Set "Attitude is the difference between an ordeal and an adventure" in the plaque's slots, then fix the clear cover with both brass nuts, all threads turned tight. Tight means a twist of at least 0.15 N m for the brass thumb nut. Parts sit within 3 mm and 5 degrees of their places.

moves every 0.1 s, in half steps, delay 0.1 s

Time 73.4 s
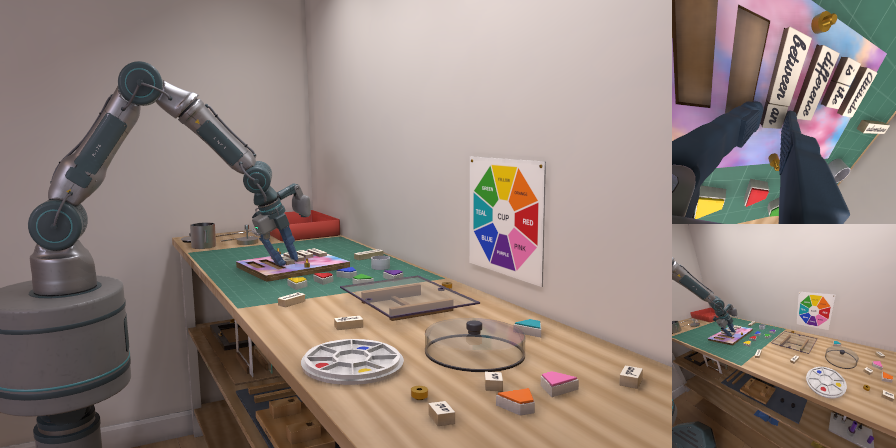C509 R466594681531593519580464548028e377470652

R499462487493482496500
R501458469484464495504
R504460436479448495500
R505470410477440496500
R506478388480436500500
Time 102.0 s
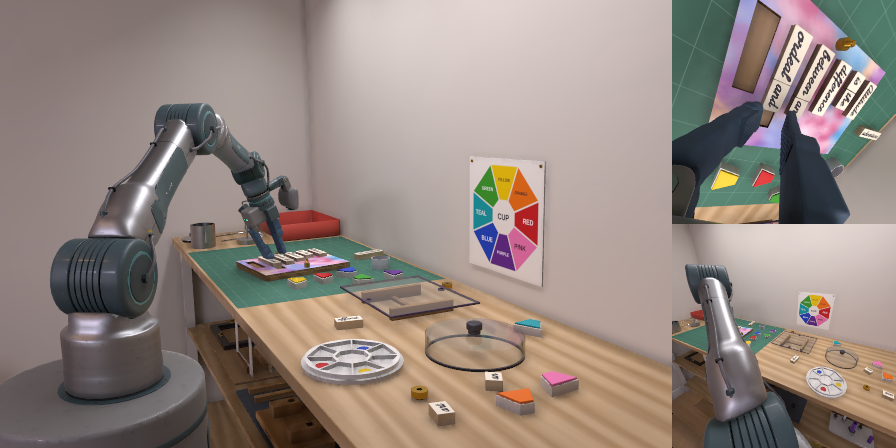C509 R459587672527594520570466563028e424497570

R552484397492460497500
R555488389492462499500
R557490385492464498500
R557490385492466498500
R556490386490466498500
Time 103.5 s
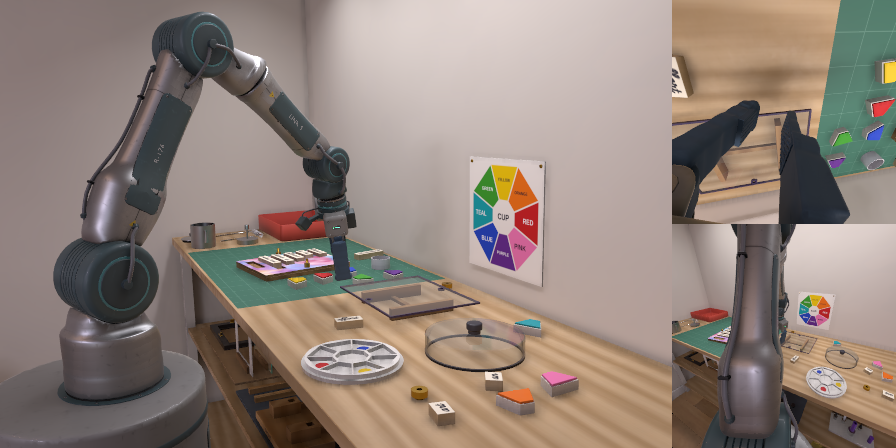C509 R503583588510597521490480598032e441465520

R557498383492468501500
R558498384491470502500
R558498383493470504500
R558500384492468504500
R556502385494466504500
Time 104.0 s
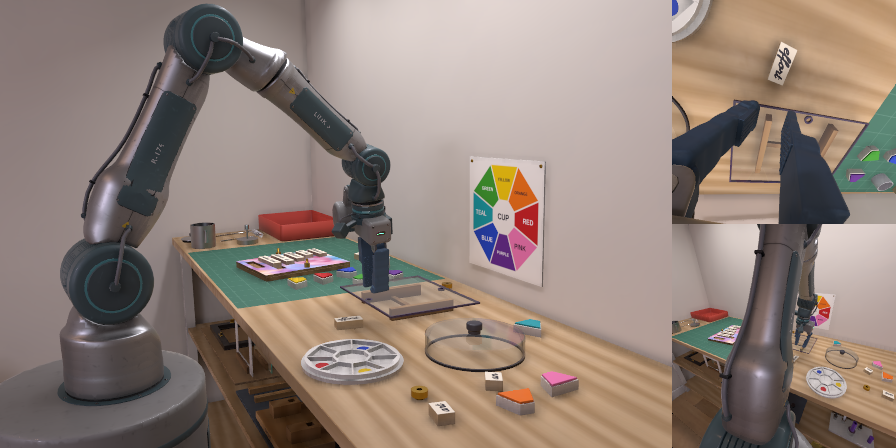C509 R516582562503598518466484593032e448464510

R558502386494468504500
R559502384494468506500
R557502385494466506500
R557502384495466507500
R555502386497464508500
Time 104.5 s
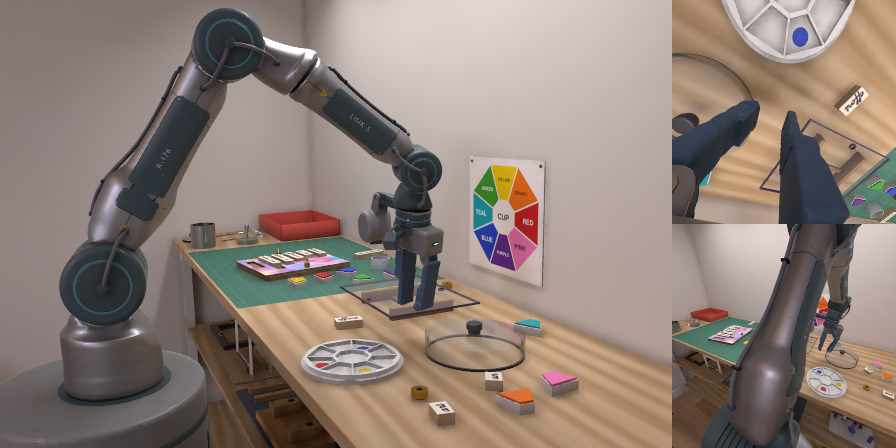C509 R531583533494599515442485580032e459468501

R556504384498464509500
R557506386498462510500
R556508387499460511500
R552508389501458512500
R548510399504460514500
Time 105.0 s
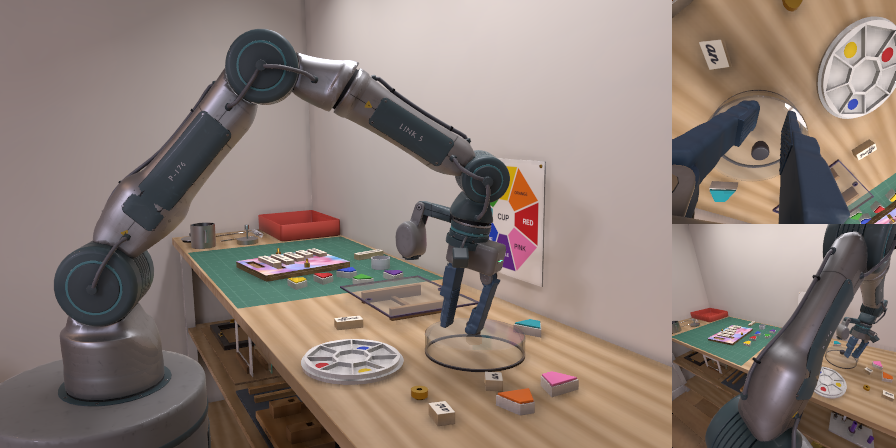C509 R547585500481598510419478554032e475478490

R540512413506460515500
R529512437506464513500
R515510459508470510500
R505506480506480509500
R502506491504486507500
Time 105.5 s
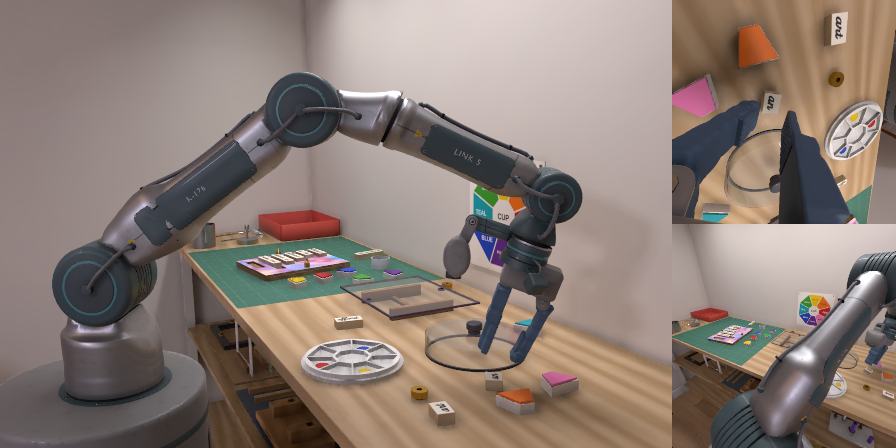C509 R557588480466594508409465523032e489494482

hold
R498500500500496500500
hold
hold
hold
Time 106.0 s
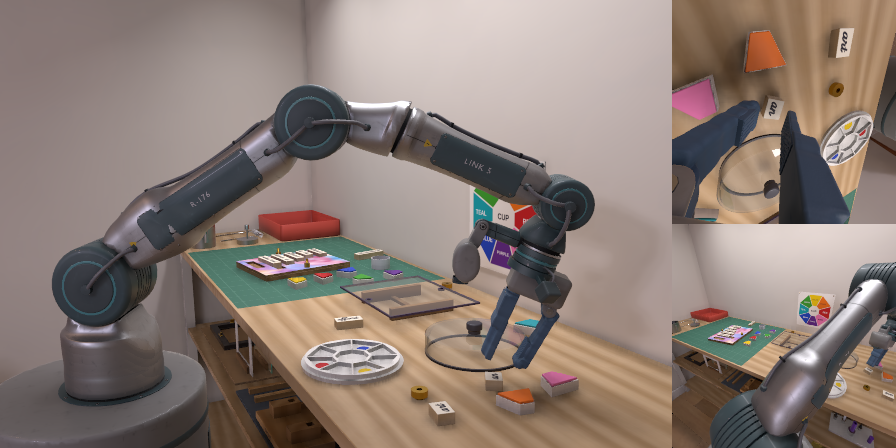C509 R557589479463593507409462516032e492497481

hold
R497498505
R497498507
hold
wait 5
R490504501500502500500
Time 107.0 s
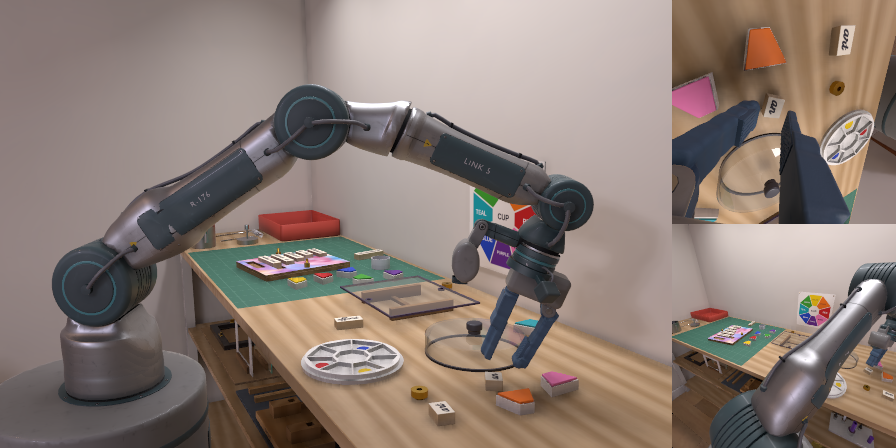C509 R557589480463593507409462516032e492497481

R484512504
R484524504500502500500
R490532503
R496530501
R498520500
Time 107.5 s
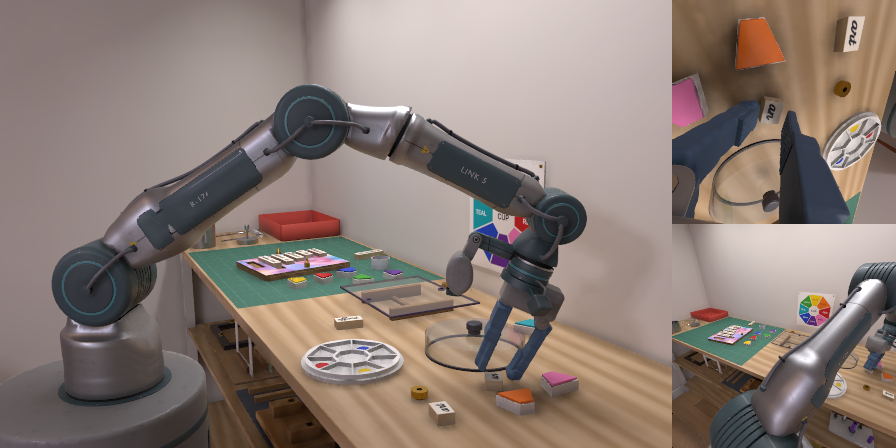C509 R555595480463592508409462518032e492497482

hold
hold
R498496500500500498484
hold
R498498500500500500500
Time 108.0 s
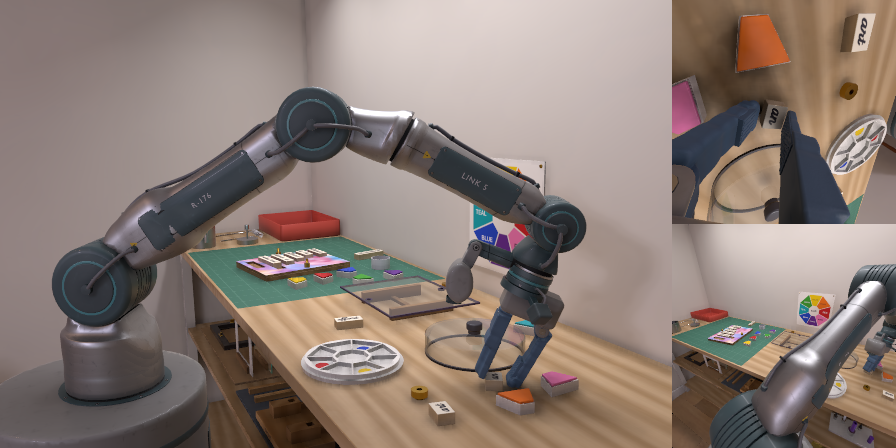C509 R555597480463593508409462518032e492498481

hold
hold
hold
R498486500
R496474503500502498490
R495460507495514493500
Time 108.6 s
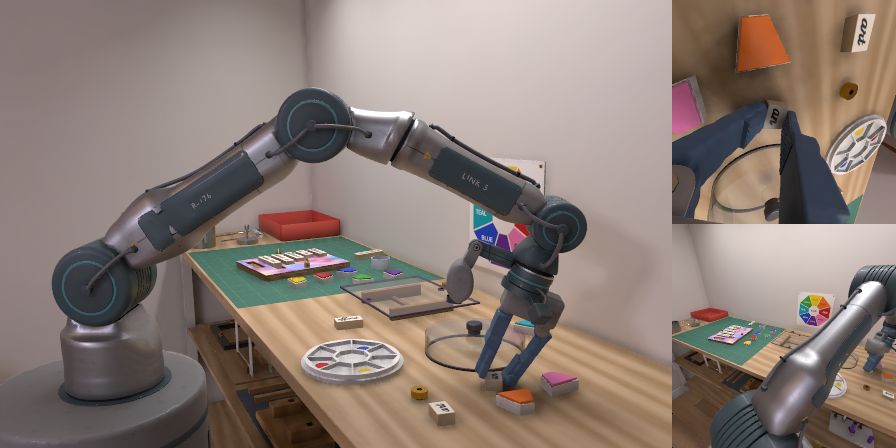C509 R555597480463593508409462518023e492498481

R489454518490530487500
R479456537486544482500
R469466556484552479500
R462474570489554481500
R460478573492550484500
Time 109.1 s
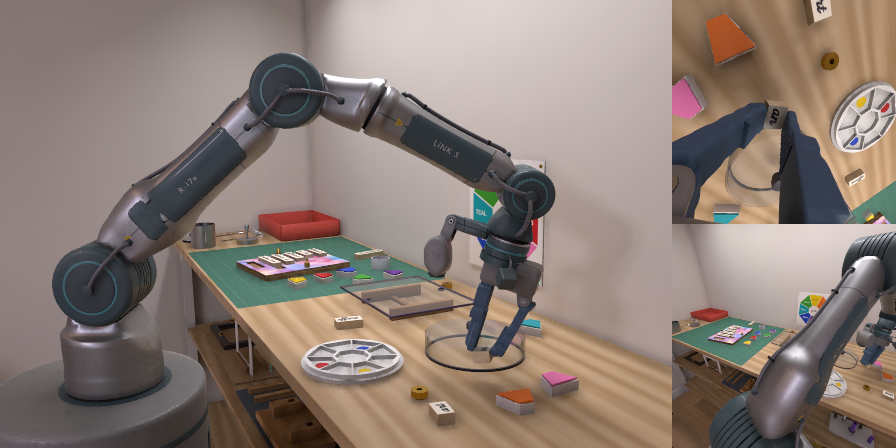C509 R552588487476597507415475546023e481484485

R463484566496542486500
R468488554497534490500
R478492538499522493500
R484494524500514497500
R492496512
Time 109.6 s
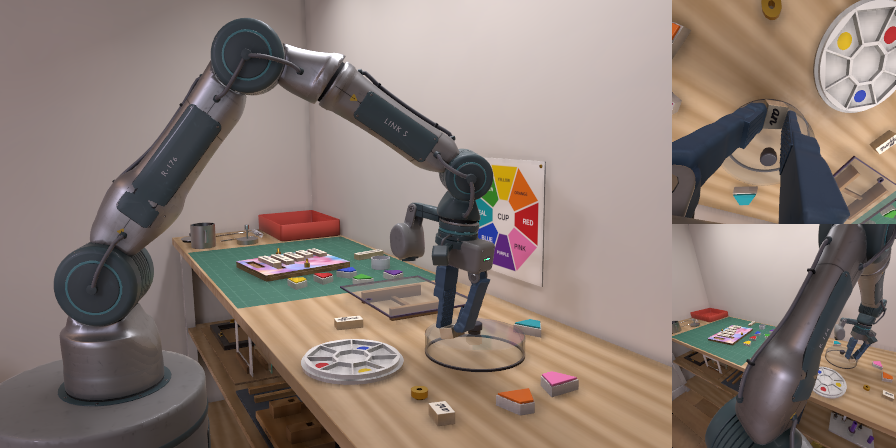C509 R544584502490599508433487573023e468473491

hold
hold
hold
B500502500
B501509500
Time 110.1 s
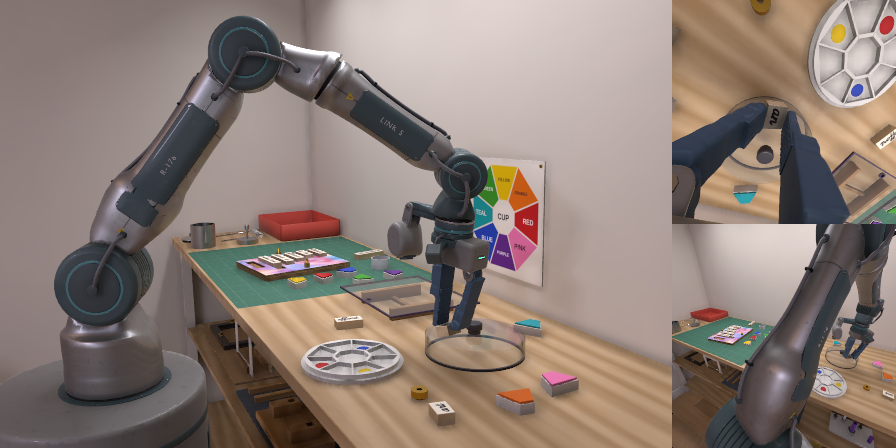C509 R543584503491599509435487575023e467472492

B502520500
B503531500
B504541500
B505550500
B506558500
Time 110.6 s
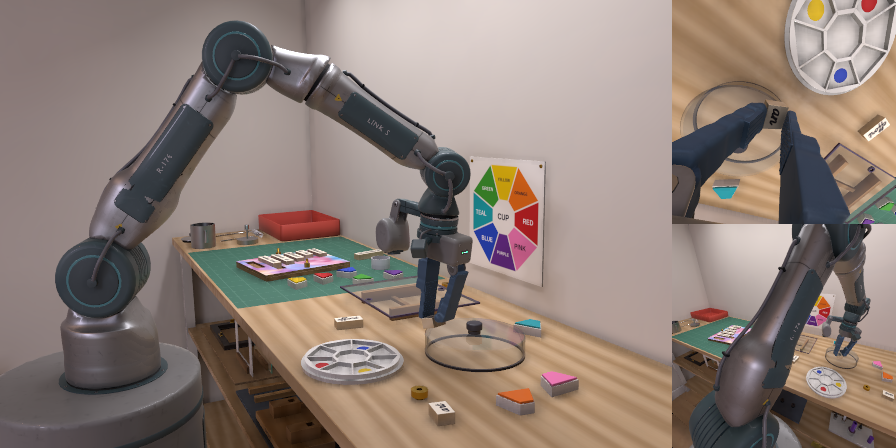C509 R538584514490599509435487575023e462472503

B506564499
B507568499
B507571500
B507572500
B507571500
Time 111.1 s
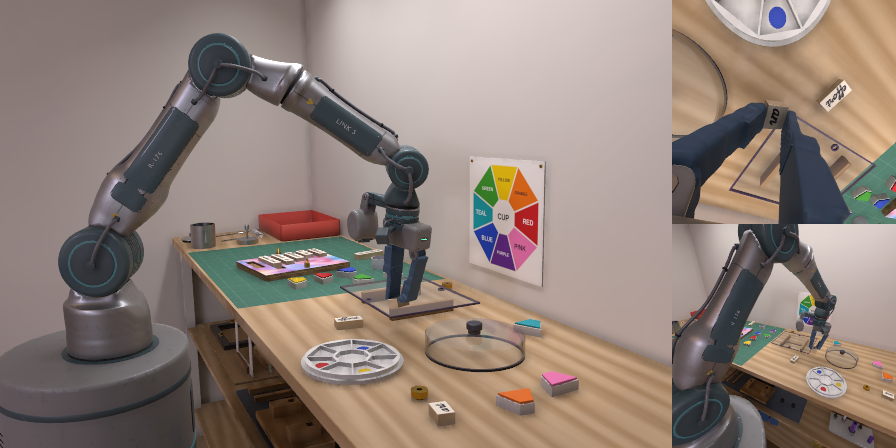C509 R525584548490599509435487575023e450472533

B507568500
B506564500
B505559500
B505551500
B504542500
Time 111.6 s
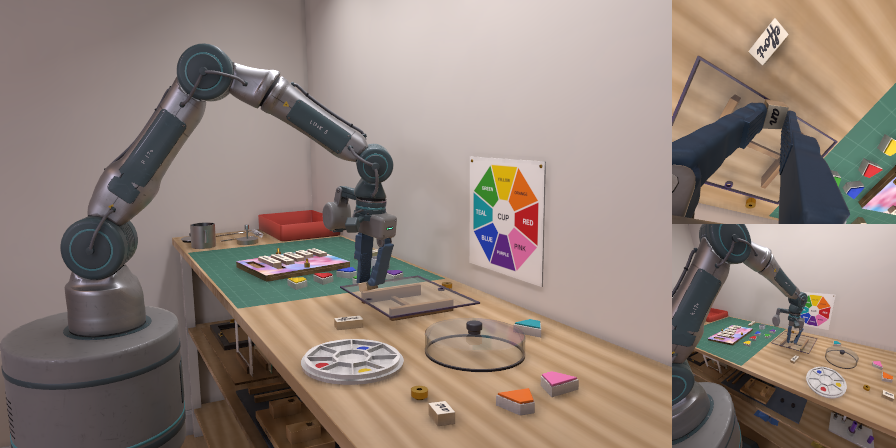C509 R512584578491599509435487575023e437472564

B503533500
B502523500
B501511500
hold
hold
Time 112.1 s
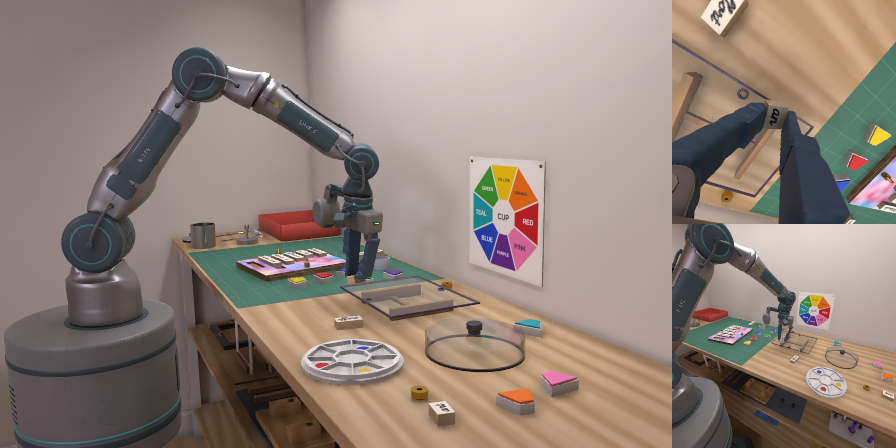C509 R507584590491599508435488575023e431472578

R492496509501506499500 B500500500
R485494526501514496500
R470492551499528492500
R458490571500540490500
R447490592503550490500
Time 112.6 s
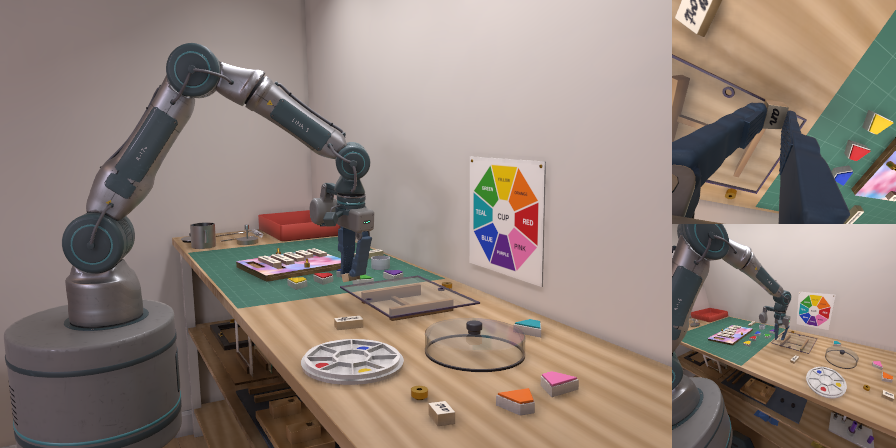C509 R504584595494599510443489582023e427470580

R440490604504554489500
R437492609506558492500
R436492609507558492500
R437496608510558494500
R437496607511556493500
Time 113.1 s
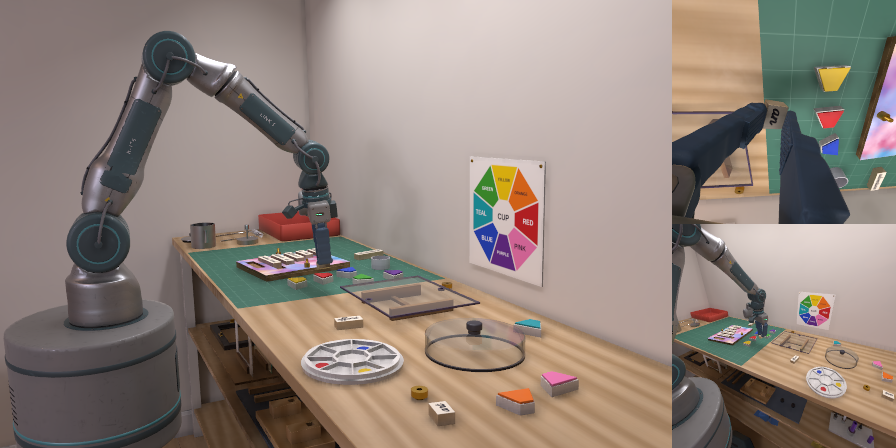C509 R490582620508599511487490599023e412462588

R441498602512554496500
R442500596514554497500
R446504590514552500500
R449504586515552500500
R452506582513550501500
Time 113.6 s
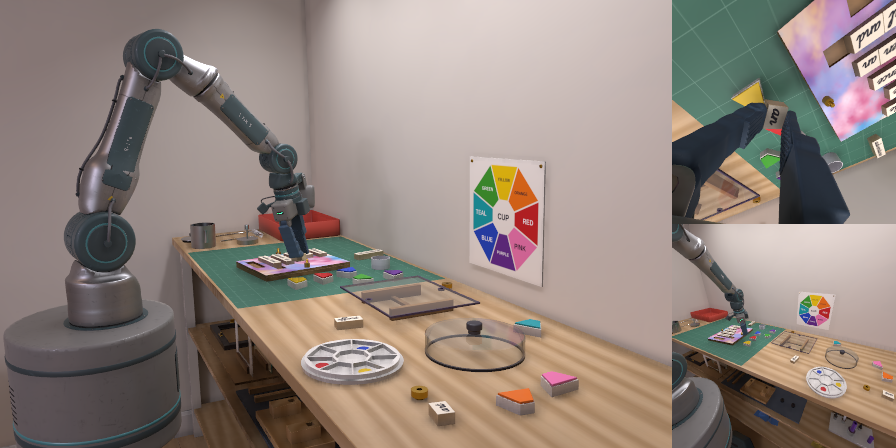C509 R474583648519597514538479590023e402460595

R455508577513550500500
R459510568513550502500
R467512556512548503500
R476512539512542505500
R483514523510536504500
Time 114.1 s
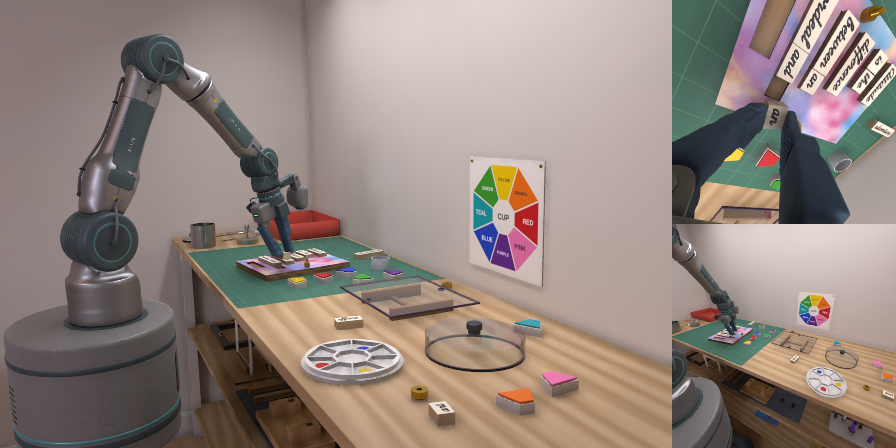C509 R464586665523596515570473566023e400461603

R491510511507526504500
R496506502503516502500
hold
hold
hold
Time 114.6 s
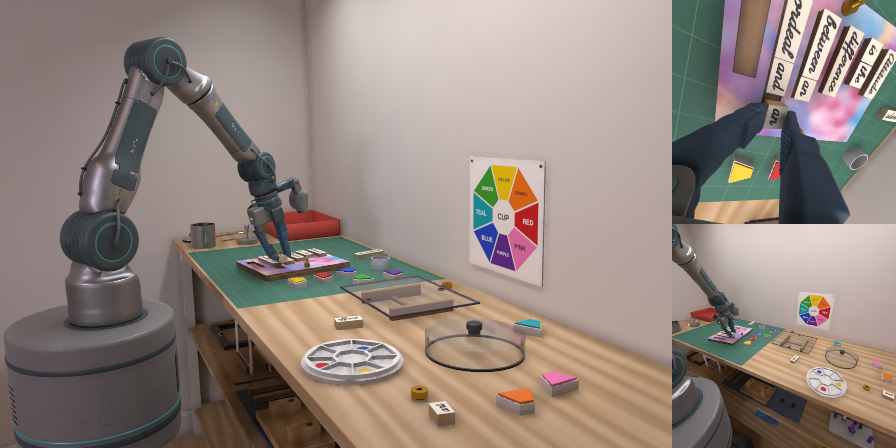C509 R462588668524596515582472549023e400462606

R498498499
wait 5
R499498497
R500498496
hold
hold
R499496497
hold
hold
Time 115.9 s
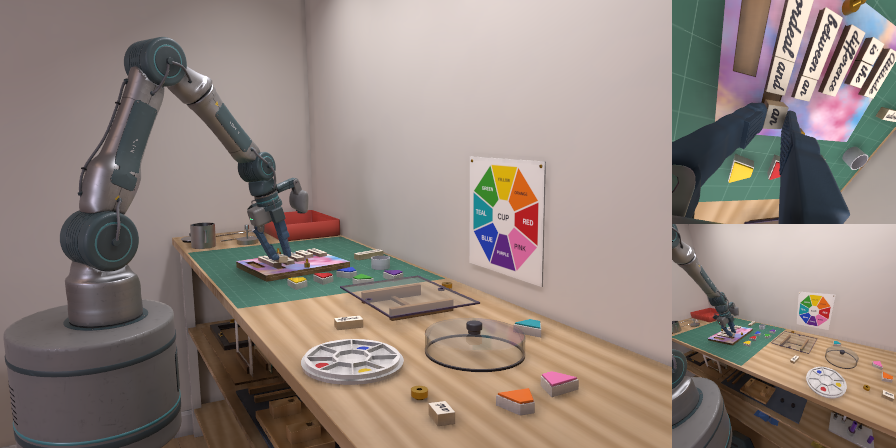C509 R462588668524596515582472549023e400462606

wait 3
R496500500502502497500
R493504503503502495500
R493508503503500495500
R497512501
R498516499
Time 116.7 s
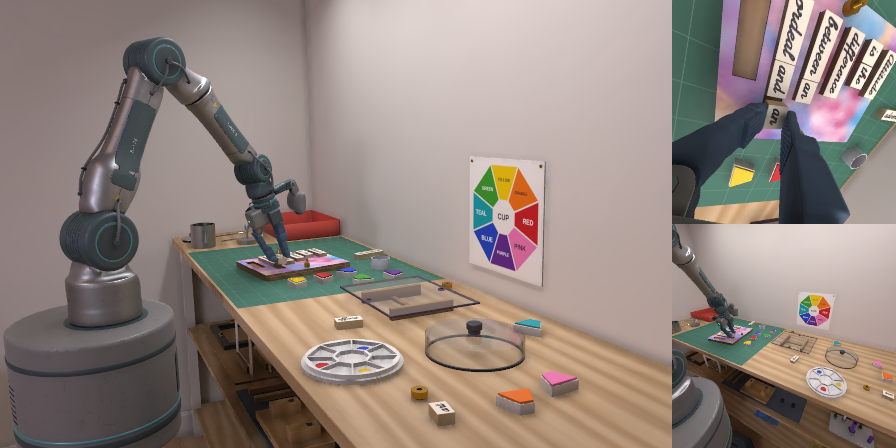C509 R462589668526595516582469548023e400462606

R497516501
R499510502
R502504501
R502502501
R500502500501500498500
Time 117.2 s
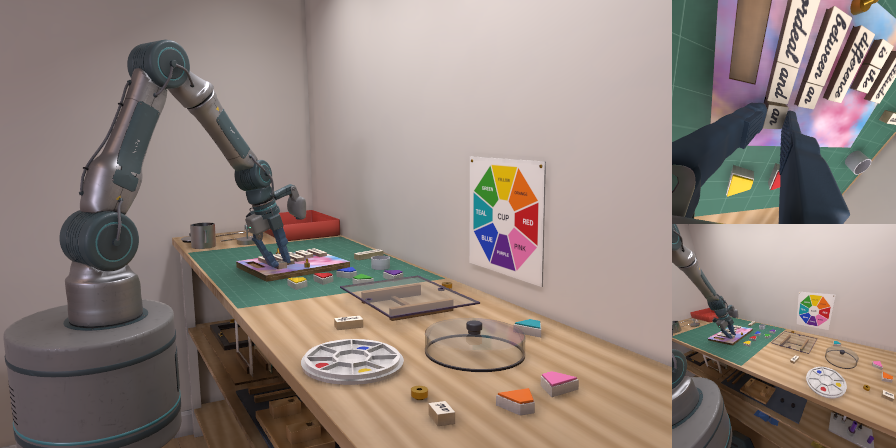C509 R462593669527595516582469548023e401464608

R499502497503500495500
R499502497504500493500
hold
R498498499
hold
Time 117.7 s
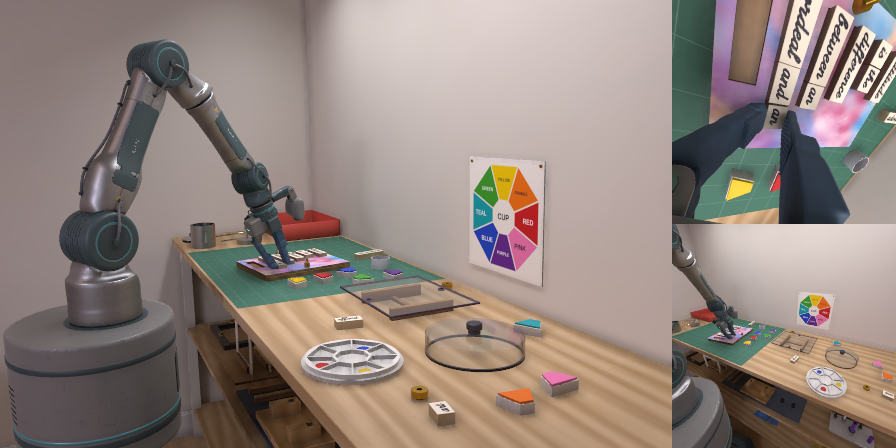C509 R462594669529594518581466548023e401464608

hold
R499498497500500500510
R499498497500500500504
hold
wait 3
R498484499
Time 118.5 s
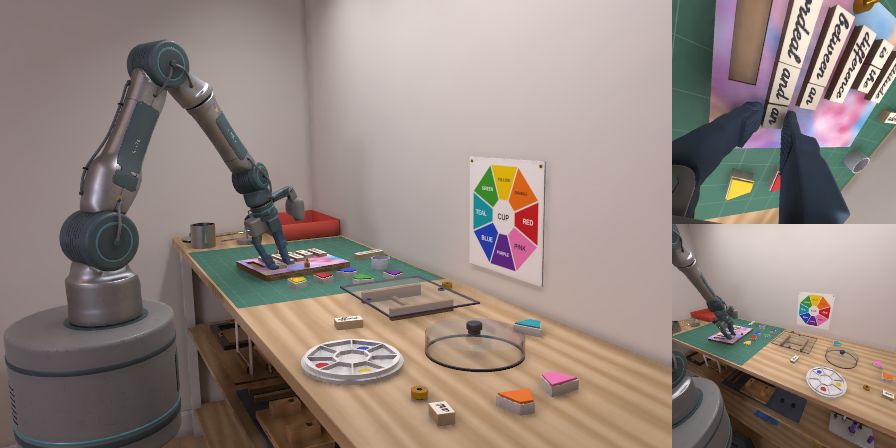C509 R462594669529594518581466548027e401464608

R500470500500498500500
R508460505498486499500
R520460513495470497505
R541466529493456495500
R558472543494450495500
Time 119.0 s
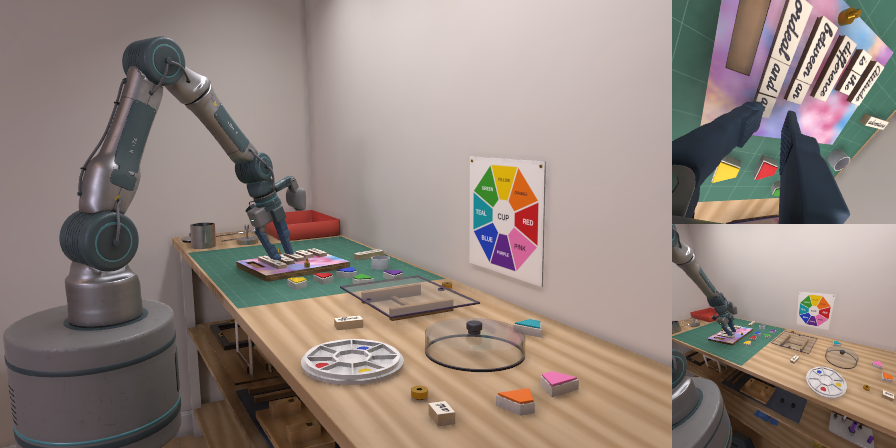C509 R464587671528594520573466559027e400462606

R574480556494446495500
R583482563496444493500
R590488566497444492500
R590490568499444494500
R587494566499446494500
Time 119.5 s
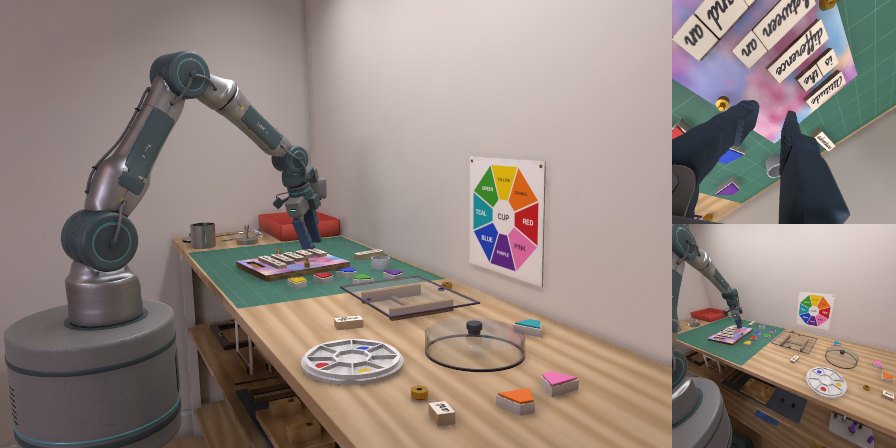C509 R482583685522594526540467586032e412469613

R582496561500448494500
R575500556501452496500
R568502553504456497500
R563504546504460496500
R557506543504462496500
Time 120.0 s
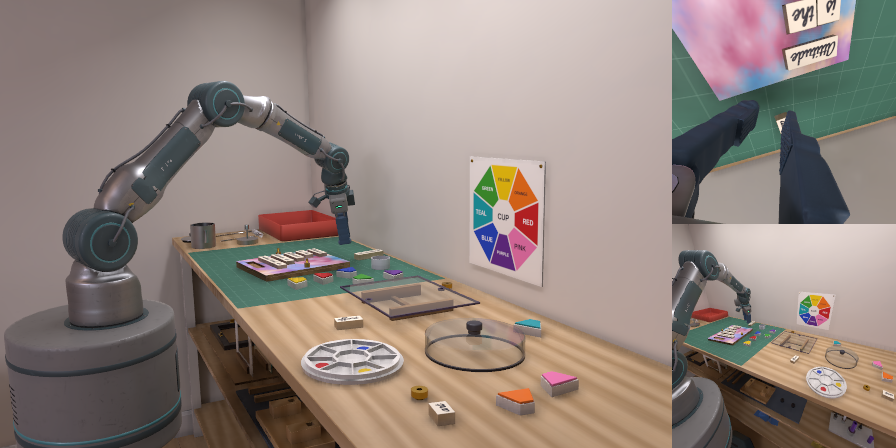C509 R505583702510593534494466594032e429485622

R551506539504462496500
R547510534504464499500
R539510527504468499500
R531512524505470497500
R521510518505474498500
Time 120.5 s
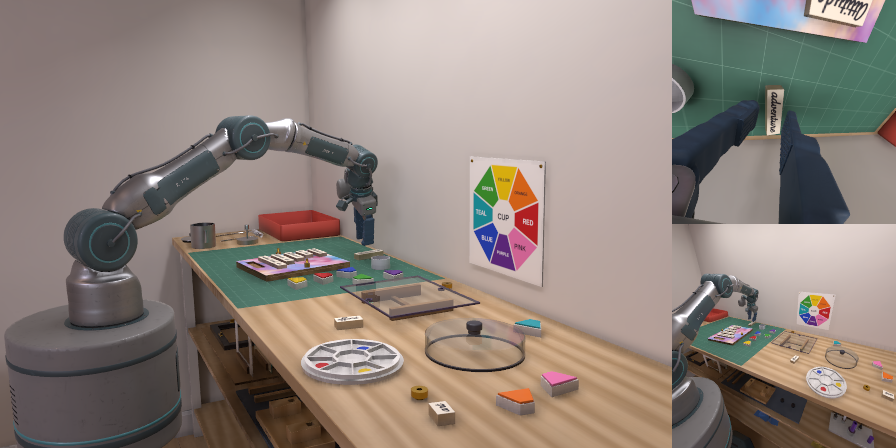C509 R517586712500592538465464587032e442505629

R513512510504478500500
R507510503504484500500
R502508501503488499500
hold
hold
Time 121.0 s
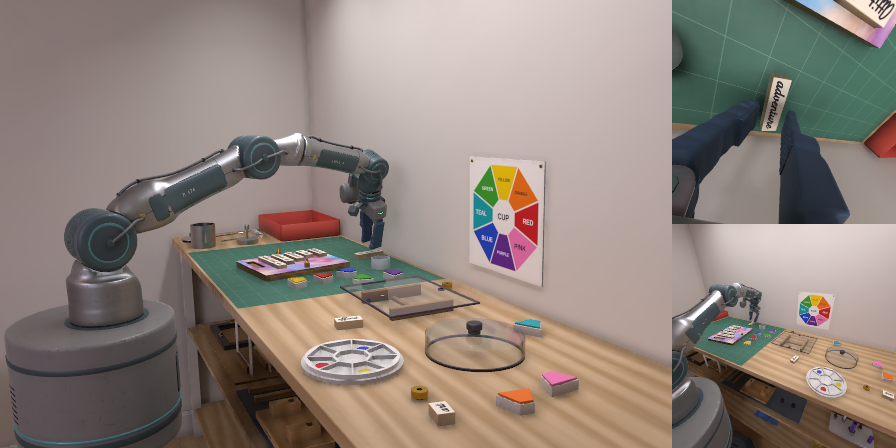C509 R520589714495591541451462579032e448517631

hold
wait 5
R495504504
R496512511502500501500
R496526511
R498534508
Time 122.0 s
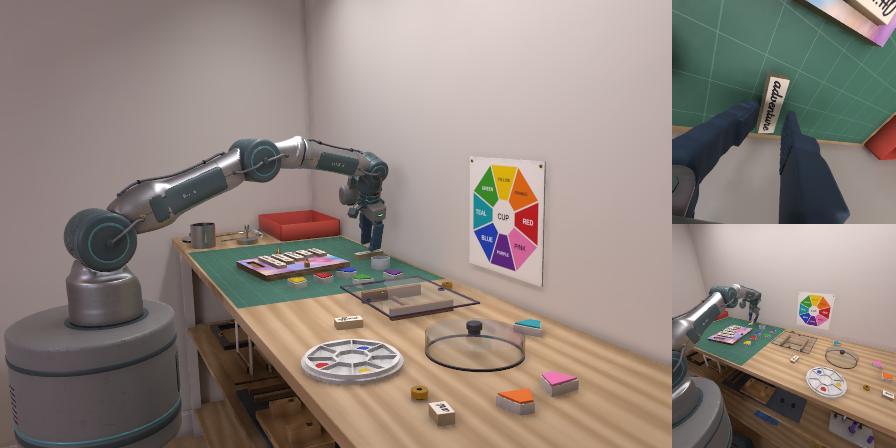C509 R520591716494591541451462578032e448519632

R496530502
R498518499
R499506495
hold
hold
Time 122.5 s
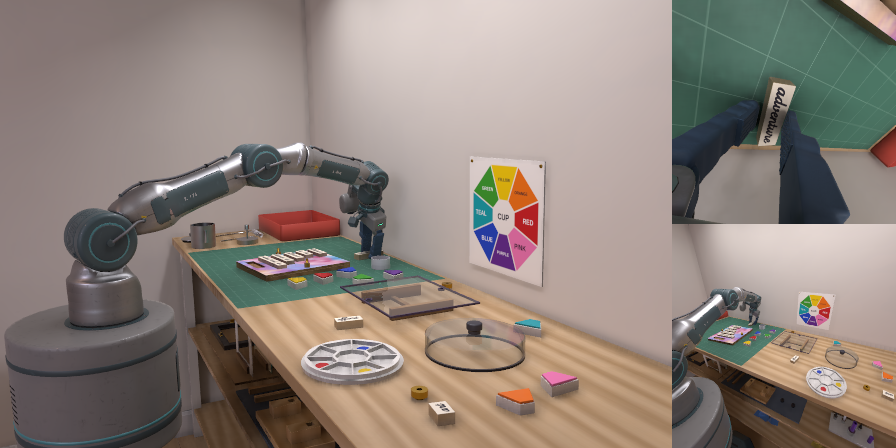C509 R520597717494591541451462578032e449522633

R499498497500500500483
hold
hold
hold
hold
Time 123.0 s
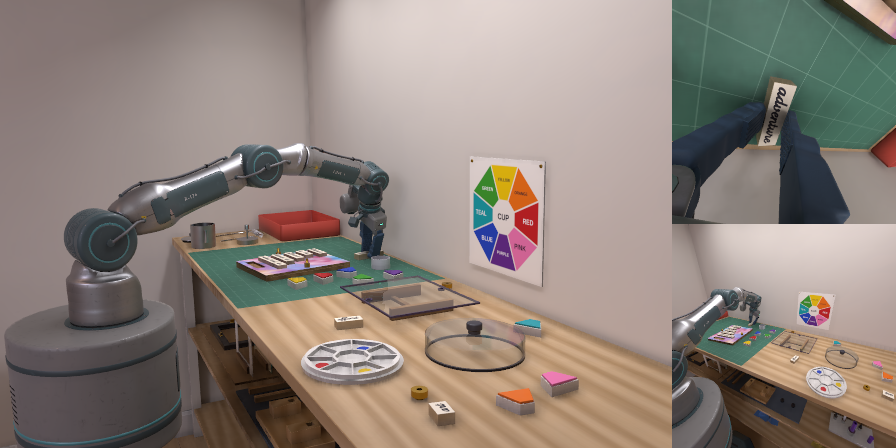C509 R520597717494591541451462578024e449523633

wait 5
R495496497
hold
hold
hold
R499486497
R498472496501502498500
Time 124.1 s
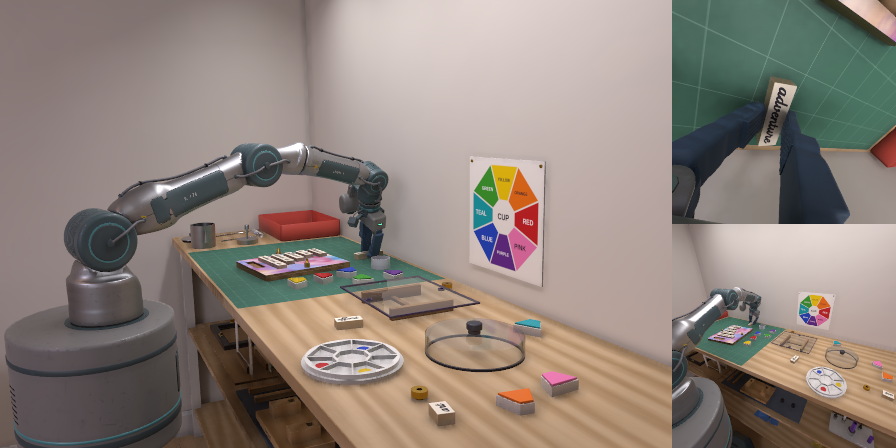C509 R520597717494591541451462578024e449522633

R495456497499508497500
R488448497499516497500
R477452501497526496500
R465464502497532496500
R454478505499536497500
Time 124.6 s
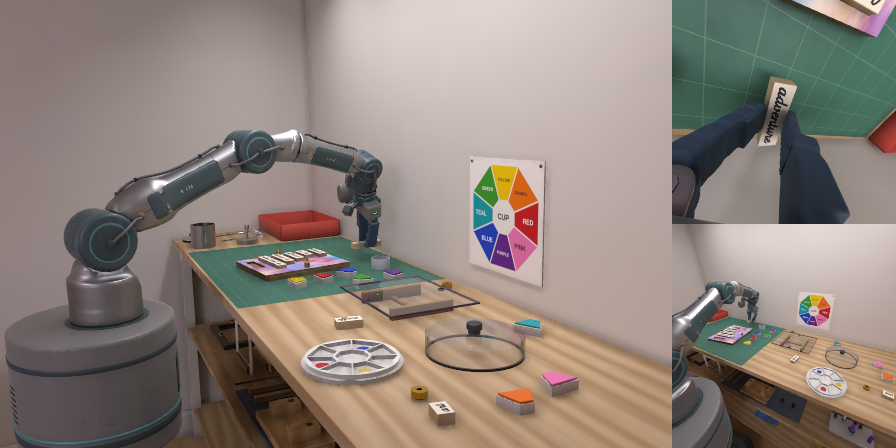C509 R518588717500591541459463583024e444512632

R449490504503538499500
R446504505504540501500
R448514504503540503500
R461532504504534503500
R476540502506526502500
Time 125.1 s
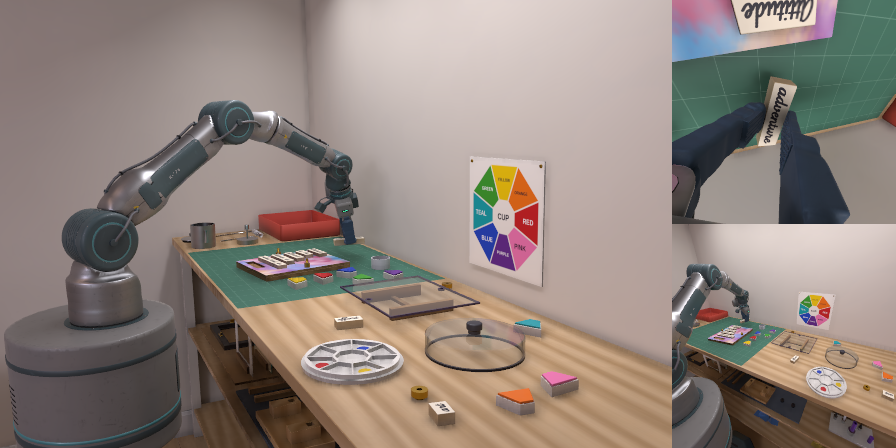C509 R505588719514591539490462592024e432495631

R490538498504514502500
R496524496
hold
R500500498
hold
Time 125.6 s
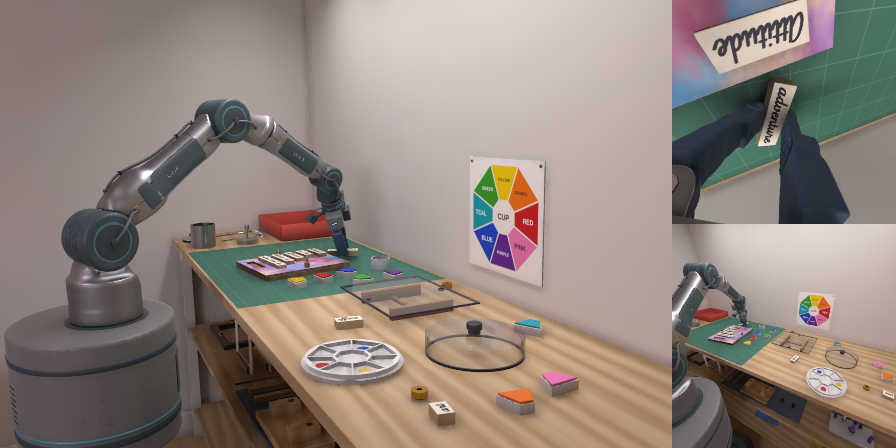C509 R502596719518590539501460592024e430495633

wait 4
R500494498
hold
R500496498
hold
hold
R500498498
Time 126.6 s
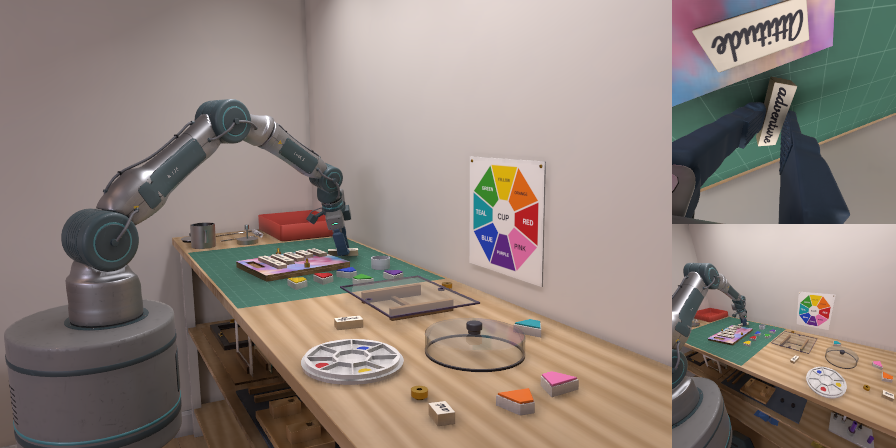C509 R502595719518590539501460592024e430495633

R500500498
R500504498
R498504498
R498504496
R498502496
R500504498
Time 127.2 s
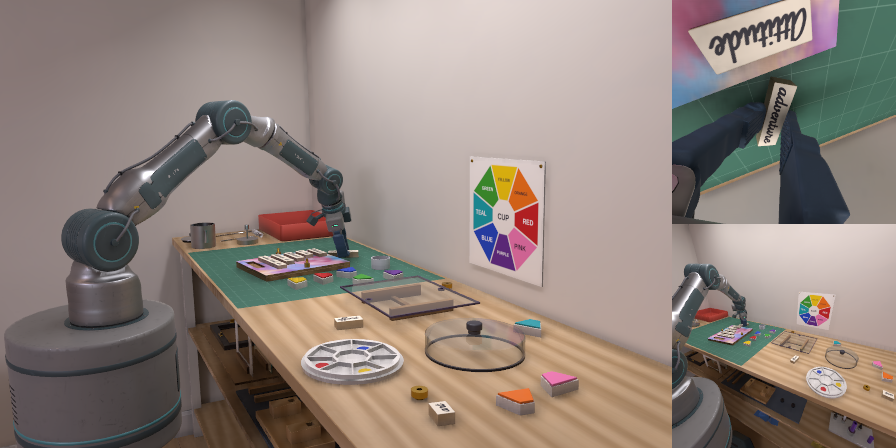C509 R502597719518590539501460592024e431496633

R500504498
R500496498
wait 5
R498498498500500500510
R498498498500500500506
hold
